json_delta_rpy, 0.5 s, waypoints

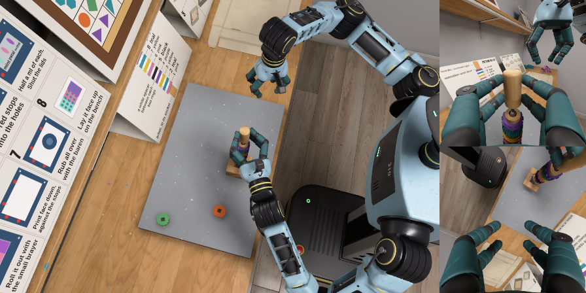R 470 -146 336, -1 0 -100, 87 50 -1, 37, tips 19 -26 131, 19 26 131, -19 26 131, -19 -26 131. L 494 7 304, 50 -87 0, -87 -50 0, 24, tips 19 19 130, 19 -21 130, -19 -19 130, -19 20 130. Base. Camera 463 433 1264, 9 -37 -93, -97 -26 1

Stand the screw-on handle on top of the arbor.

{"right": {"position": {"x": -0.1, "y": 0.2, "z": 0.1}, "thumb": {"thumb_x": 0.0, "thumb_y": 0.5, "thumb_z": 0.0}, "index": {"index_x": 0.0, "index_y": -0.5, "index_z": -0.1}, "middle": {"middle_x": 0.0, "middle_y": 0.0, "middle_z": -0.2}, "ring": {"ring_x": 0.0, "ring_y": 0.1, "ring_z": 0.1}}, "left": {"position": {"x": 0.5, "y": 0.8, "z": -11.0}, "rotation": {"roll": 0.6, "pitch": -0.6, "yaw": 0.0}, "grip": 0.08, "thumb": {"thumb_x": 0.0, "thumb_y": -13.5, "thumb_z": -5.0}, "index": {"index_x": 0.0, "index_y": 20.5, "index_z": -8.0}, "middle": {"middle_x": 0.0, "middle_y": 19.9, "middle_z": -7.9}, "ring": {"ring_x": 0.0, "ring_y": -19.5, "ring_z": -7.9}}, "base": {"forward": 0.0, "left": -0.2, "turn_left": 0.0}}
